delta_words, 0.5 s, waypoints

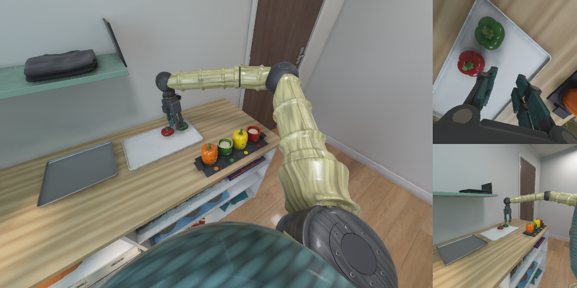R -223 496 646, 1 100 -1, 80 -1 -60, 40. Base. Head -29 45. Camera 1432, 0 71 70, 100 0 0

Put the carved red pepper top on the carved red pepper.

R left 76 down 28 away 64 tipaway 1 cw 11 B500500500
